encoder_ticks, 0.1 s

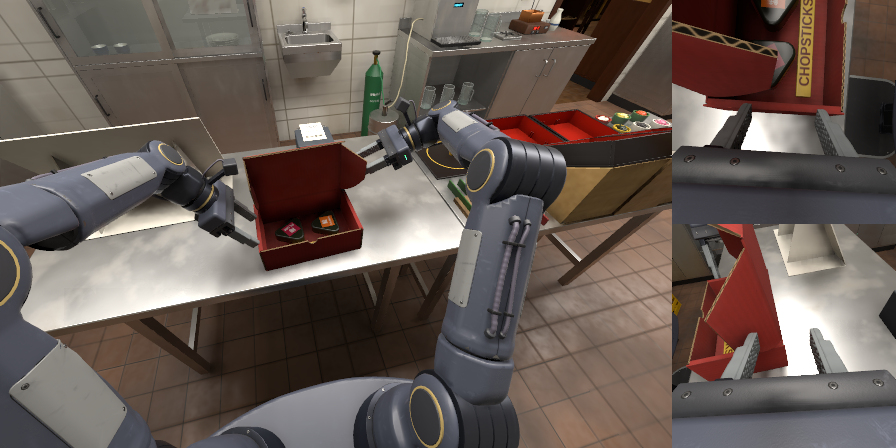R joints 8 40 -14 58 51 94 -106, 585 -208 145, 8 89 -45, 100 -10 -2, 56. L joints -30 27 -27 90 25 65 -93, 485 75 85, 2 -51 -86, -100 -3 -1, 70. Torso joints 385. Base. Camera 49 -20 548, 65 -16 -74, -23 -97 0
2139,2504,1887,2708,2629,3117,841,56,1710,2355,1744,3071,2327,2789,987,70,385,0,0,2048

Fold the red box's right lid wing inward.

2119,2513,1913,2742,2634,3115,823,56,1710,2362,1744,3074,2325,2787,987,70,385,0,0,2048
